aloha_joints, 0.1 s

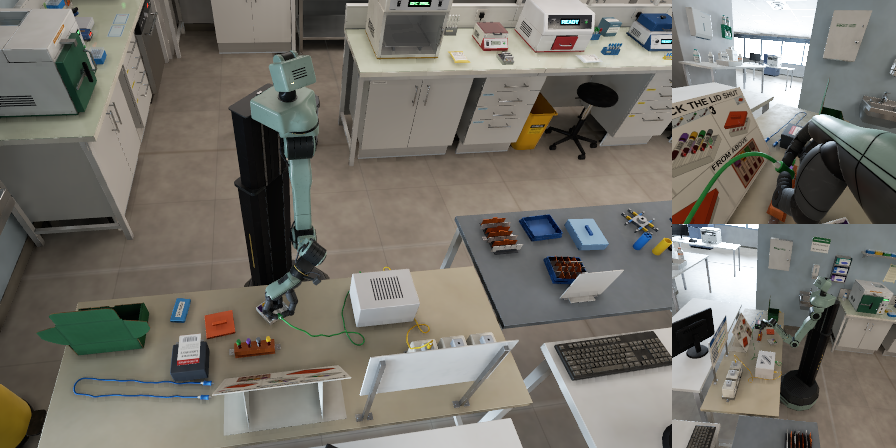R joints 44 15 122 -42 -100 74, 369 -476 211, 30 -40 -87, -67 -74 12, 1, tips 21 42 128, 25 69 131, 8 54 75, -13 52 68. Torso joints 679. Base. Camera 893 -1016 1571, -34 56 -75, 82 58 6
[0.772, 0.270, 2.127, -0.740, -1.747, 1.294, 0.01, 0.021, 0.042, 0.128, 0.025, 0.069, 0.131, 0.008, 0.054, 0.075, -0.013, 0.052, 0.068, 0.679, 0.000, 0.000, 0.000]

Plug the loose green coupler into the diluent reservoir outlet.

[0.731, 0.240, 2.155, -0.840, -1.717, 1.427, 0.00, 0.025, 0.058, 0.120, 0.028, 0.052, 0.120, 0.008, 0.054, 0.076, -0.013, 0.051, 0.068, 0.679, 0.000, 0.000, 0.000]
